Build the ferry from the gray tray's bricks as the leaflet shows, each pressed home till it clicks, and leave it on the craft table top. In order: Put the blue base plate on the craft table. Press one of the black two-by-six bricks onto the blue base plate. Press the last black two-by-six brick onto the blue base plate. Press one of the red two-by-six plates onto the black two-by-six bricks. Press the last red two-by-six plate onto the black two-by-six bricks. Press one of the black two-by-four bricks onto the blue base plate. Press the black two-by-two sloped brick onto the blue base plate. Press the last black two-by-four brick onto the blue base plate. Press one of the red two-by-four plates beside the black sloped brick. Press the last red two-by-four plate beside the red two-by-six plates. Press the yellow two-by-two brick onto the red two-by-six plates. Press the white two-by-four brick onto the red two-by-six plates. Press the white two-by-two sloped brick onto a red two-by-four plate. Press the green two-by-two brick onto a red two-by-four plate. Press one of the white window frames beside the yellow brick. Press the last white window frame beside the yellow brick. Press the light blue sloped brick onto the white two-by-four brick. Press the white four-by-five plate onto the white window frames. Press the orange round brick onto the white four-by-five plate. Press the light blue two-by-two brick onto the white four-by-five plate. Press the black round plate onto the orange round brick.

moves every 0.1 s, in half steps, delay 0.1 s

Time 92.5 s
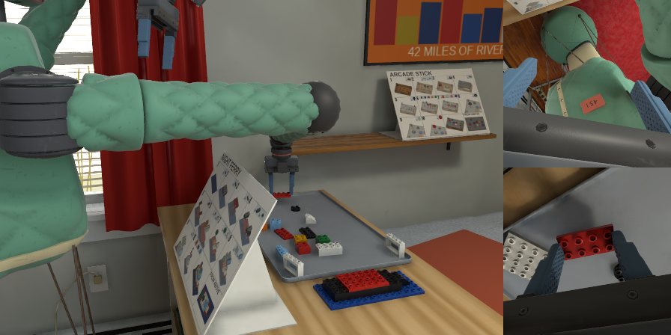C515 R527620615500600501600500497057e534527487 L450505501491597475479474406110e384422606

R545486379500532500500
R544490381498532501500
R545492382498532501500
R544494385498532501500
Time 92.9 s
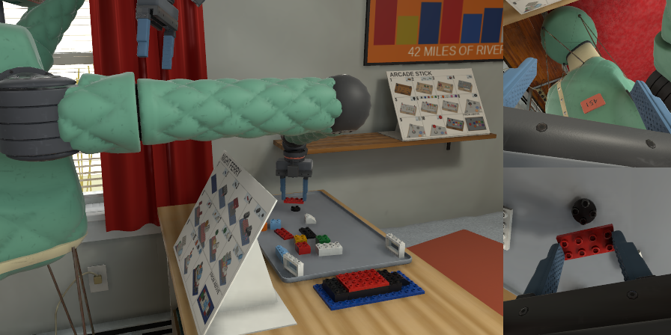C515 R536617590500600501596500473057e543524463 L450505500491597476479475406110e383422607

R544496388498530501500e515502442
R544496385497532499500
R541496387498532501500
R541498384498530501500
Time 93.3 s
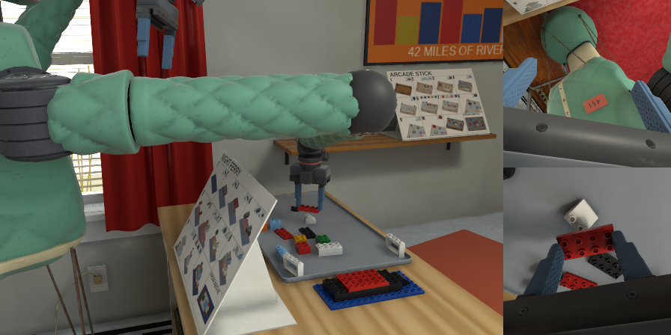C515 R545616566500600501588500452057e547521440 L450505501491597476479474406110e382423608

R542496382500530500500
R543498379500532500500e501502425
R542498382500532500500 Le502528537
R542498382498532501500
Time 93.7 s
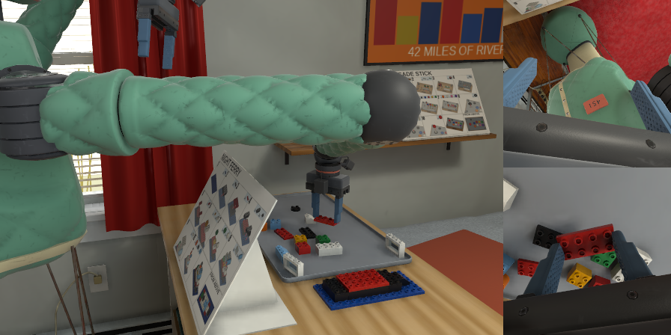C515 R554615541500600501574501433057e547520416 L450505501491597476479474406110e383422608

R541504380498530501500e492510433
R541502384500530500500e489500436
R542504382500532500500
R542506382498532501500
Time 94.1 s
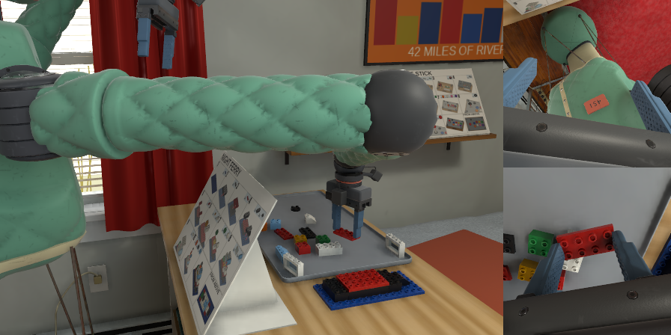C515 R563615516500600501557501418057e543520393 L450506501491597476479474406110e382424609

R542502382498532501500
R543508379500532500500e481508441
R543510379500530500500e478504445
R537512399499526498500e486502468
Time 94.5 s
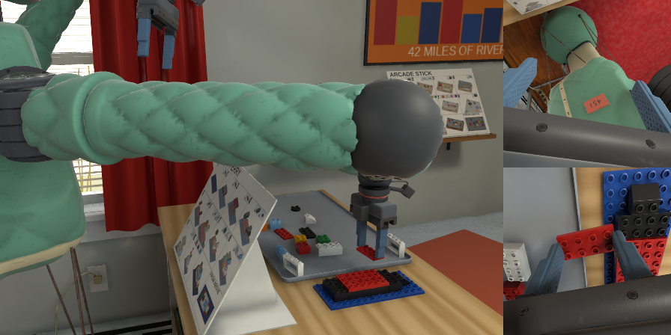C515 R572616491500600501536501407057e536521372 L450505501491597476479474406110e382423609

R526518426499520498500
R516510456500512500500
R504510481
R501504494
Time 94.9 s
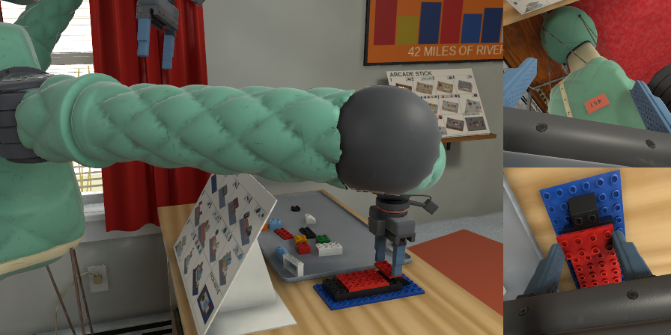C515 R576618481500600501527501404057e532522365 L450505501491597476479474406110e382424609

hold
hold
R499504496499500498500
R499508496
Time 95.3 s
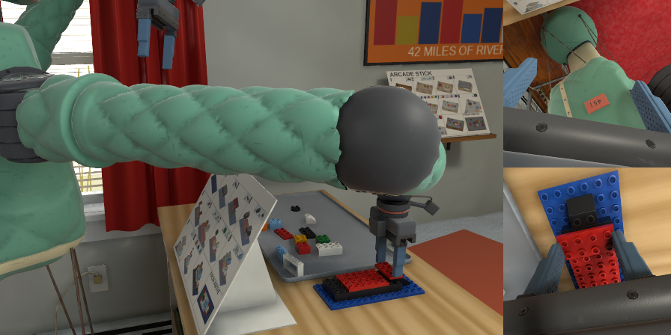C515 R576619481500600500527500404057e532522365 L450505501491597476479474406110e382424609

R499510496
R499508496
R498506497
R498506497
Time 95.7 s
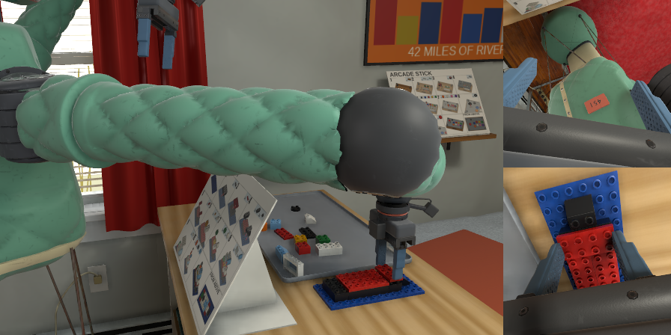C515 R576620481501600500527500404057e532523365 L450505501491597476479474406110e382424609

hold
R501506497
R501512497
R499516496
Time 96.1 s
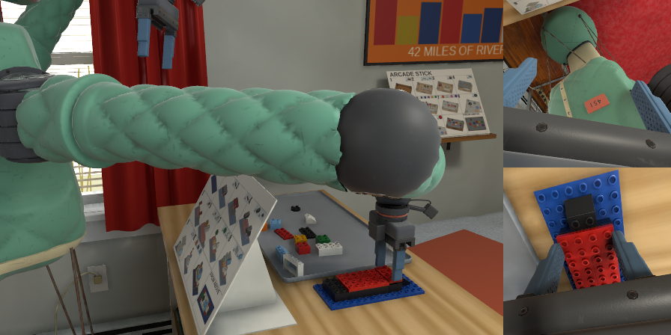C515 R576621481500600500527500404057e532523366 L450505501491597476479474406110e382424609

R499522496
R499528496
R499530496
R499522496
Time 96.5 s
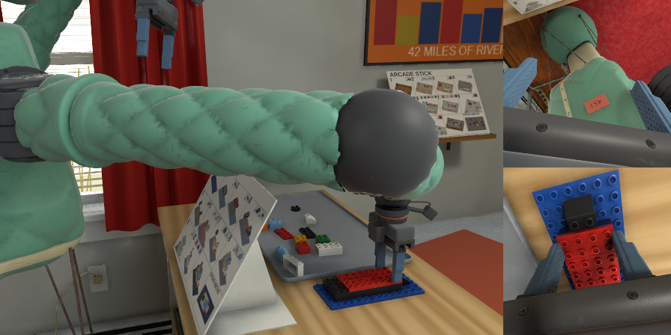C515 R576622481501600500527500404057e533524366 L450505501491597476479474406110e383424609

R499512496
R499502496
R499500496
hold
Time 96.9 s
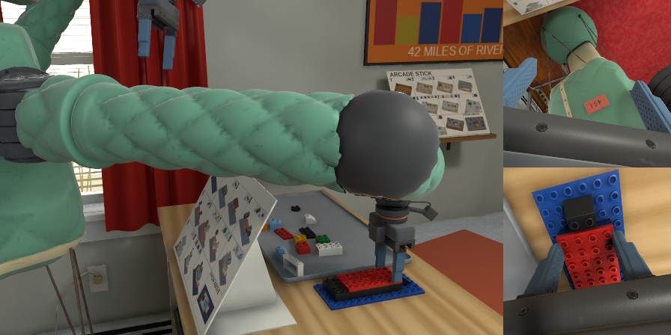C515 R576622481501600500527500404057e532524366 L451505501491597476479474406110e382424609

hold
hold
hold
hold
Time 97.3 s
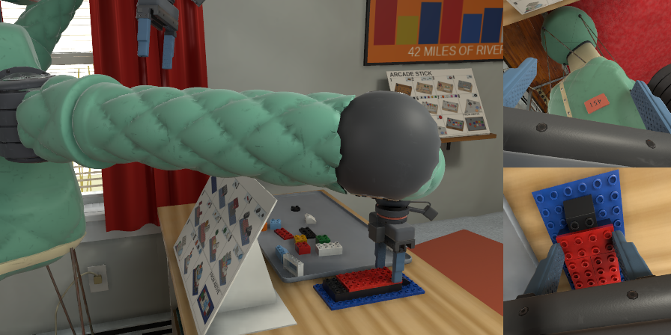C515 R576622481501600500527500404057e532524365 L450505501491597476479474406110e382424609

R501500497500502500510
R499500498500502500509
hold
hold
hold
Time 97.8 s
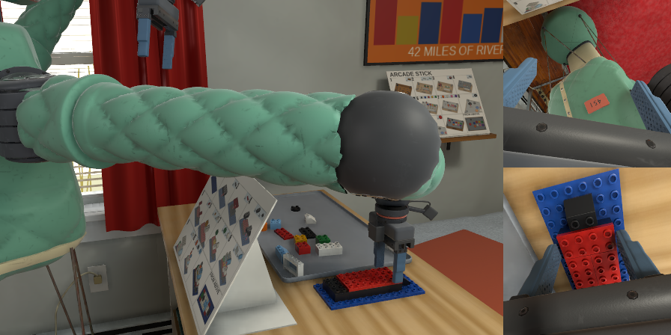C515 R576621481501600500526500403066e532524365 L450505501491597476479474406110e382424609

R499492496
R499482498501498502476
R490476511501490502500
R477476527500478500500
R455480556500460500500e536490577
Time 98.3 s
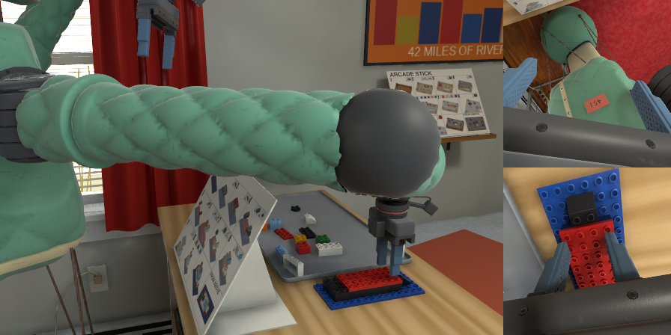C515 R574617483500600500531500405042e533522366 L450505501491597476479474406110e382424609

R437486582498442501500e544488596
R428492595500434500500e547492612
R427496596500434500500e544494615
R427496593500432500500
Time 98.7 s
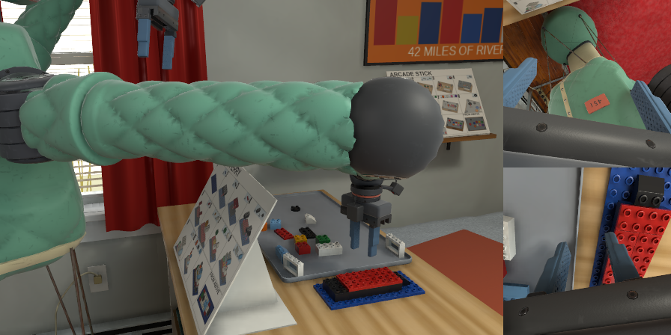C515 R561614501500600500567500426042e539519381 L450505502491597476479474406110e382423609

R426502591500432500500
R427502593501434502500e534504628
R427506596501432502500e531506635
R428508595500432500500e525506634
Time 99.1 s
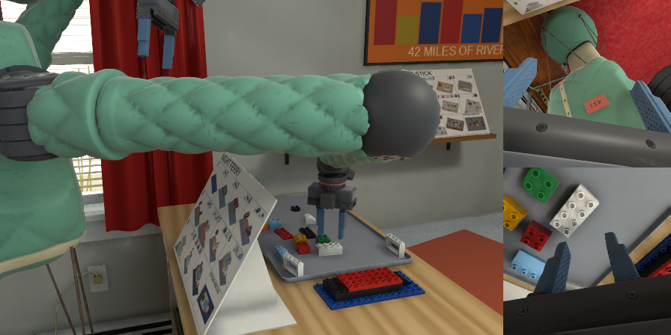C515 R546614521500600499595500467042e545519400 L450505501491597476479474406110e382424609

R425510597500432500500e521508642
R425514597501432502500e514516646
R430514594501434502500e508516643
R441522574503446501500e502520628
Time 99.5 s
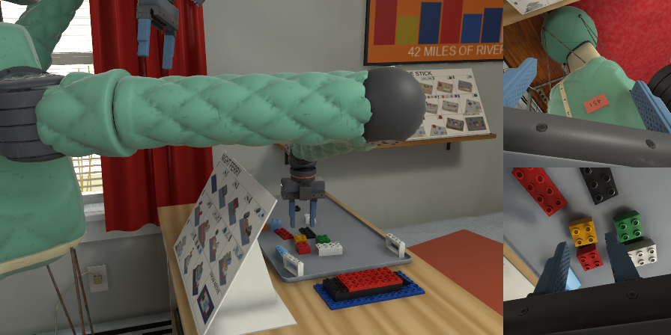C515 R530617543500600499598500518042e548520424 L450505501491597476479474406110e382423609

R461524550502464499500e499524597 Le499526532
R478520524502480499500e499526565
Re497520543
R501498497
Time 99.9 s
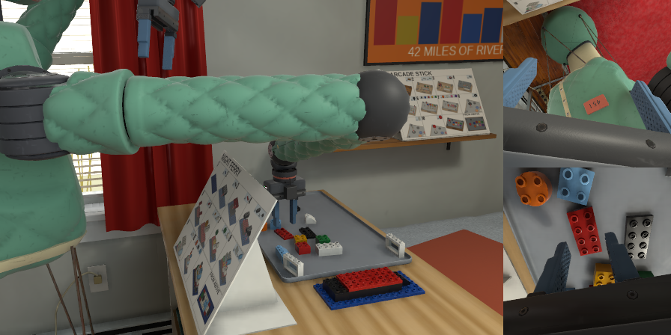C515 R522621553500600499591500541042e548521433 L450505502491597476479474406110e383422608

hold
hold
R501516497
R501536497
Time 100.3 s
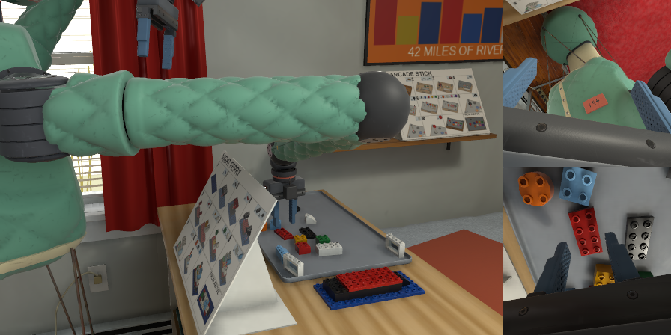C515 R522621553500600500591500541042e548522433 L450505501491597476479474406110e382423608

R501540497
R499530496
R499520496
R499512496
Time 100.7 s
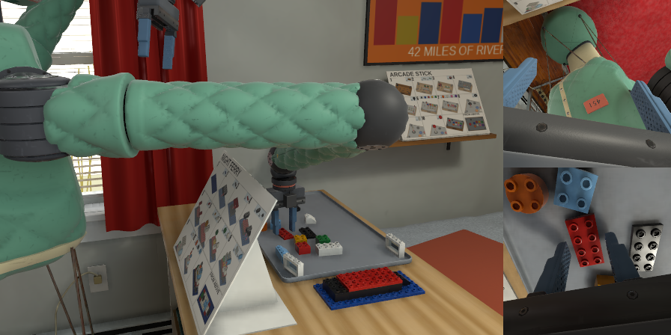C515 R523628553500600500591500541042e548526434 L450505501491597475479474406110e382423608

R498506497
hold
R499502498500500500460
hold
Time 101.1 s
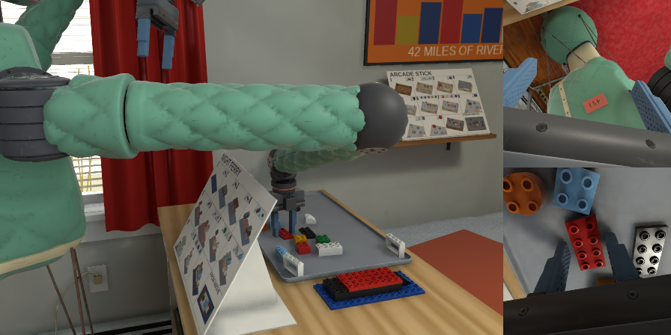C515 R522629552500600500591500541042e548526434 L450505501491597476479474406110e382423608

hold
hold
R499500496
R499494496
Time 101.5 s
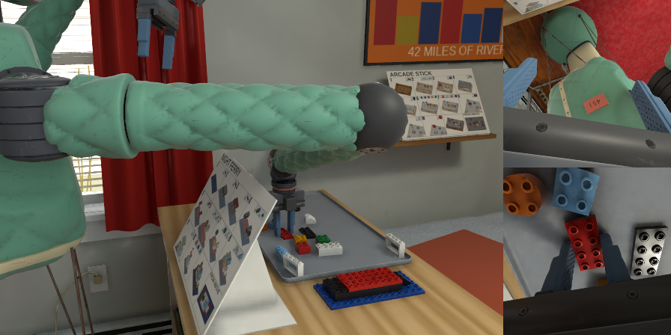C515 R522629552500600500591500541031e548526434 L450505501491597476479474406110e382423608

R501486497
R501476497e498494530
R499468496e499490527
R489472479e500494512
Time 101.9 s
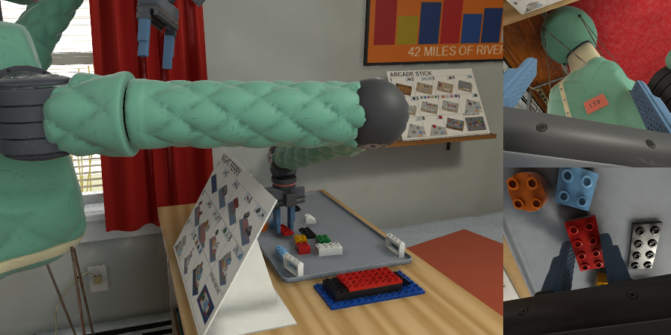C515 R523624552500600500591500541031e548523433 L450505501491597476479474406110e383422608

R476484456e501502494
R471506440e501510487
R469526439e500518493
R479536457e501522509
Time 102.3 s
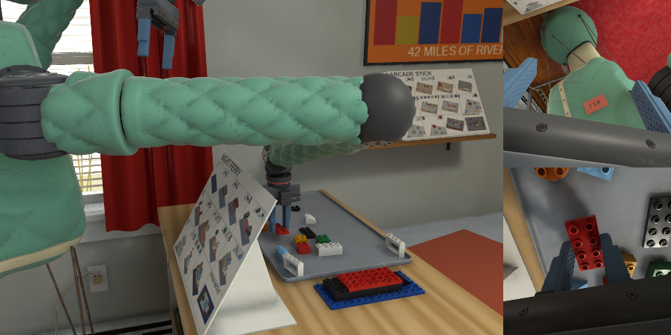C515 R518623544500600500591500541031e548522427 L450505501491597476479474406110e383423608

R491528482
R498520497
R500512500
hold
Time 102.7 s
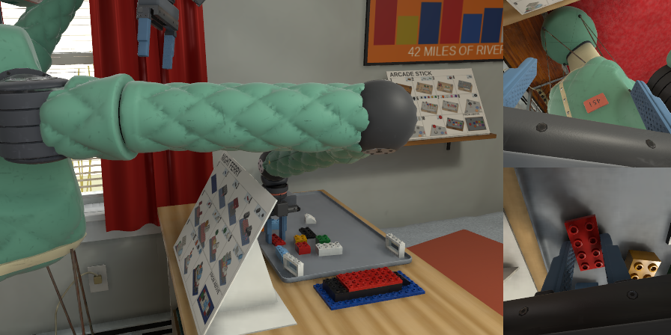C515 R516628541500600500591500541031e548525425 L450505501491597475479474406110e382424609

hold
hold
R499502496
R499502498500500500510
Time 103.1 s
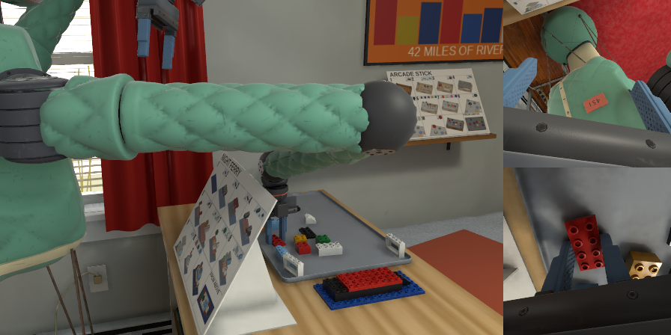C515 R516628540500600500591500541031e548525425 L450505501491597476479474406110e382424608

R499502498500500500509
hold
hold
hold
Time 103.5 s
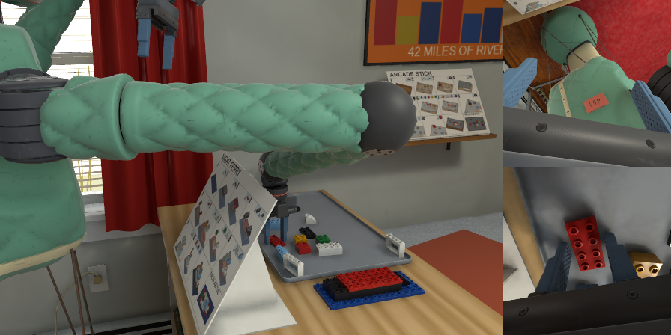C515 R516629540500600500591500541040e548525425 L450505501491597476479474406110e382424609

R499494496
R501486497
R501474497
R501466497500500500528
R501468497500510500500
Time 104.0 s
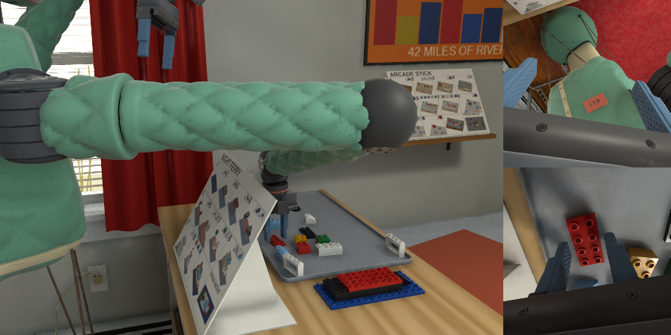C515 R516624540500600500591500541040e548523423 L450505501491597476479474406110e382424609

R499480498500524500500
R499492498500542500500
R499500498500560500500e503512529
R501502497500572500500
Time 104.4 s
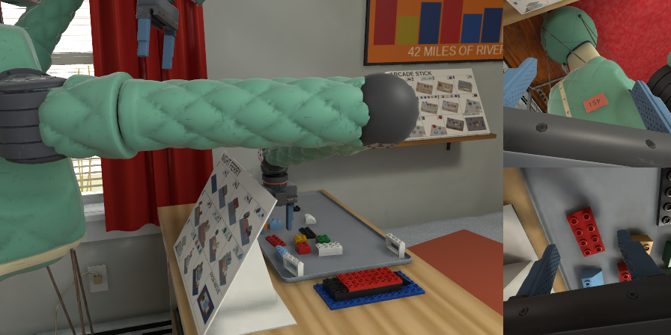C515 R516620540500600500598500519068e548523423 L450505501491597476479474406110e382423609

R501500497500572500500
R498502497500572500500e501516528
R498498497500574500500
R499498496500572500500
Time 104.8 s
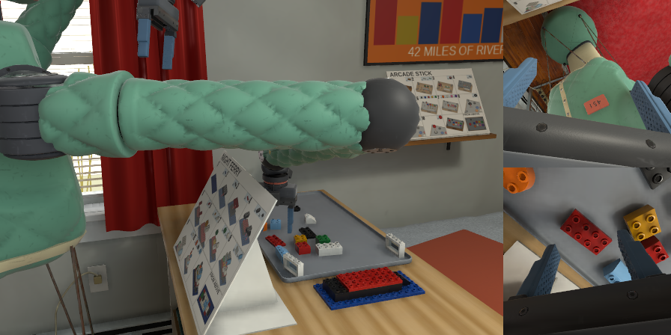C515 R516620540500600500594500466068e548524422 L450505501491597476479474406110e383423609

R501500497500572500500e501512531
R501502497502572499500
R501502497502572499500
R499504496500558500500
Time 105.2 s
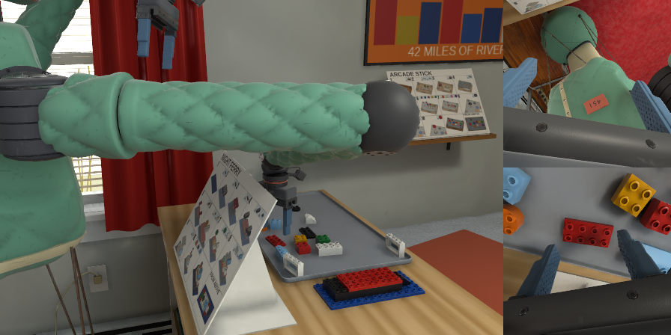C515 R516620540500600500563500422068e548526421 L450505501491597476479474406110e382423609

R499504498500540500500
R499504498500522500500
hold
hold
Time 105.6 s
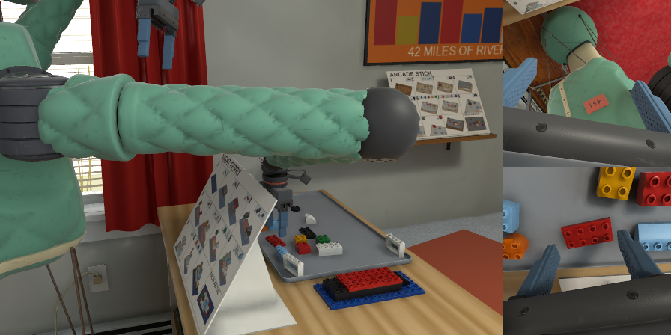C515 R516620540500600500541500409068e548527421 L450505501491597476479474406110e382423609

R499518496e501508535
R499532496
R499530496
R501522497
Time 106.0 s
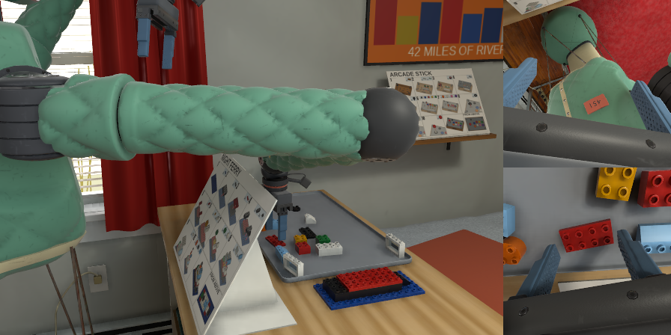C515 R516625540500600500541500409068e548529422 L450505501491597476479474406110e383423609

R501514497
R498510497500500500460
R498506497500500500460
R499502498500500500460
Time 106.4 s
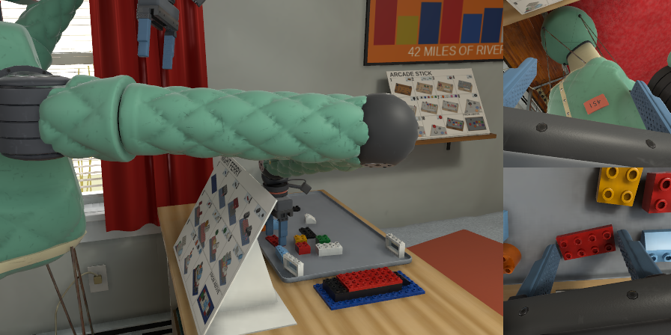C515 R516627540500600500541500409064e547530422 L450505501491597476479474406110e382423609

R501500497500500500460
R501500497500500500490
R499492496500500500490
R498482497500500500490
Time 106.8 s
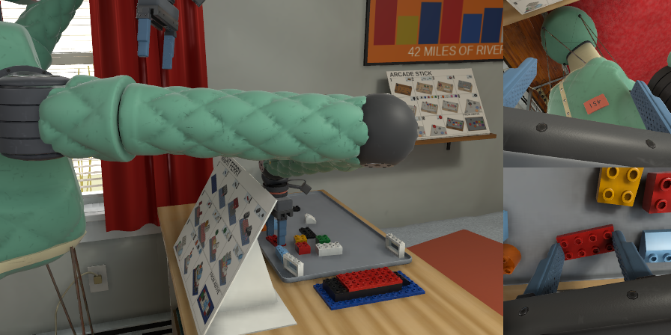C515 R516626540500600500541500409057e548529422 L450505501491597476479474406110e383423609

R499470498
R501462494
R509462477500502500500
R518466457e499484484 Le499528532
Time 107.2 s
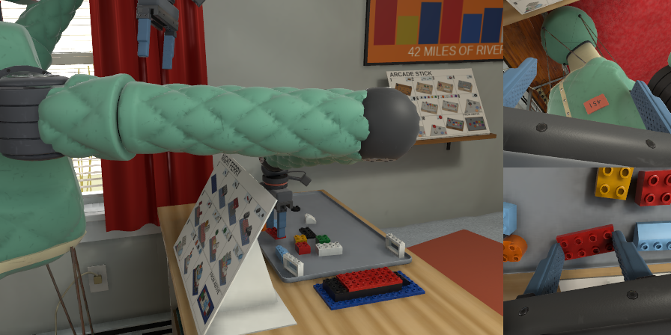C515 R516619539500600500540500408057e547526419 L450505501491597476479474406110e383423609

R530472425500504500500e497484454
R541476399500506500500e489490421
R547486386500508500500e485496407
R547494386500508500500e480500415
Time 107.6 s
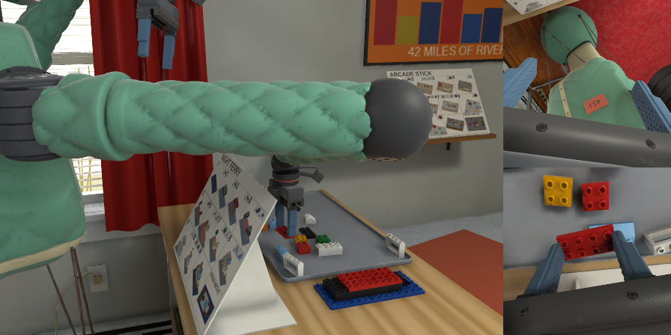C515 R524614520500600500537500407057e544523397 L450505501491597476479474406110e382423608

R548498387499506498500e477500422
R548502390497506499500e475504425
R546502391498506501500e471504423
R546504388500508500500e466506426
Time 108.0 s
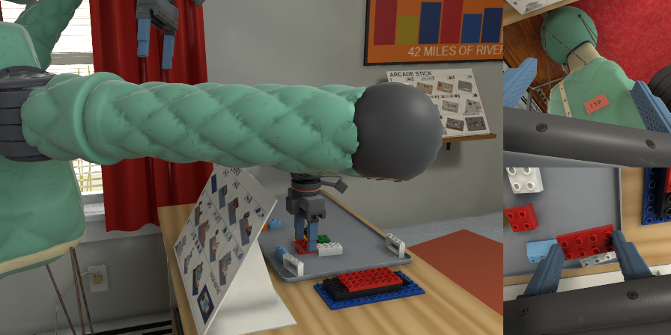C515 R534613497500600500532500405057e536523372 L450505501491597476479474406110e382423609

R547506386500508500500e463504426
R544506392500506500500e466504436
R537518414500504500500e479504464
R524530441
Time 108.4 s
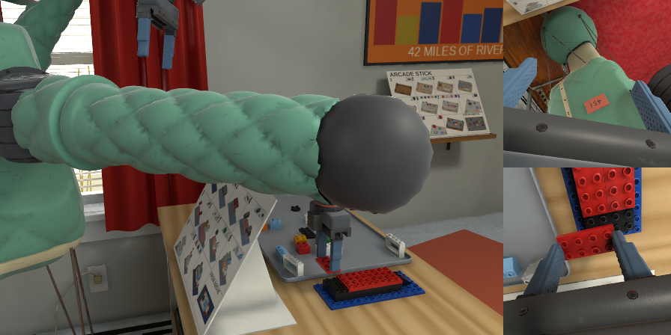C515 R543615476500600501528501404057e524524352 L450505501491597476479474406110e382423609

R512526471499502498500
hold
hold
hold
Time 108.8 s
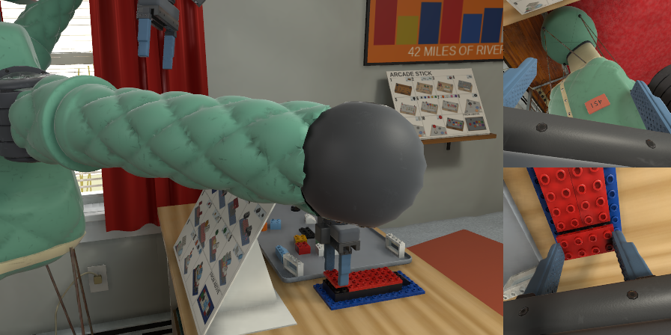C515 R545618472500600500527500404057e523525350 L450505501491597475479474406110e382424609

R499506496
R501512497
R499514498
R499510498
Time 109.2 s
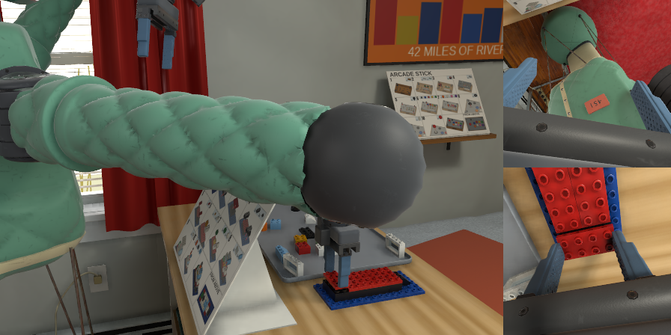C515 R545619472500600500527500404057e523525350 L450505501491597476479474406110e382423609

R499506498
R501504497
R501506497
R501508497
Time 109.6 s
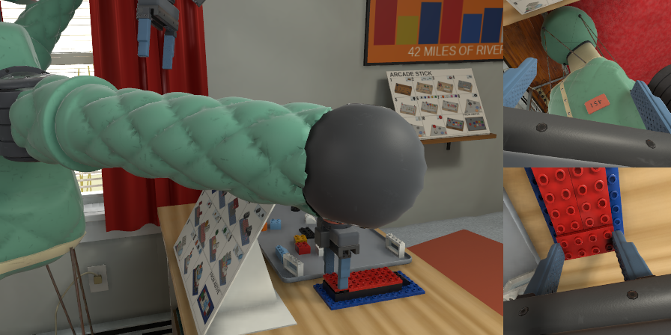C515 R545621472500600500527500404057e523525351 L450505501491597476479474406110e382423609

R501510497
R499514496
R499522496
R499528496
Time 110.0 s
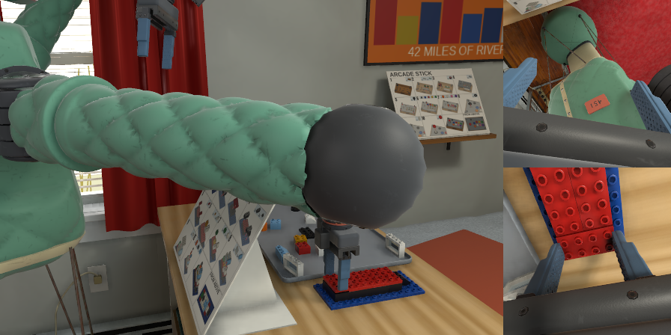C515 R545621472501600500527500404057e524526351 L450505501491597476479474406110e382423609

R499528496
R499522496
R499512496
R499502496
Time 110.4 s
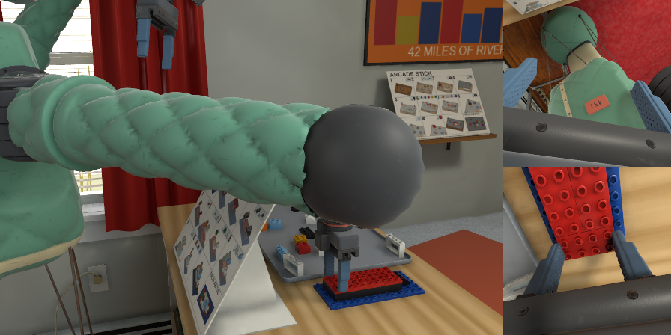C515 R545622473501600500527500404057e524526351 L450505501491597476479474406110e383424609

R499500496
hold
hold
hold
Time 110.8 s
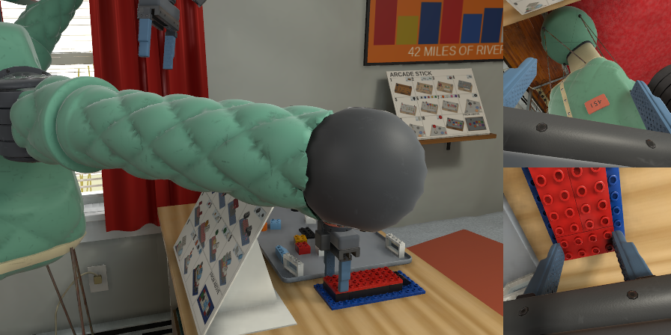C515 R545622472500600500527500404057e523526351 L450505501491597476479474406110e382423609

hold
hold
R501502497500500500510
R501500497500500500509
hold
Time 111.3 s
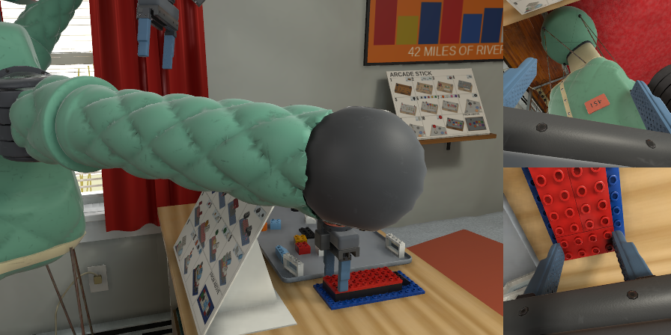C515 R545622472500600500527500404066e523526351 L450505501491597476479474406110e382423609

hold
R498498497
R498488497
R499478506500496500475
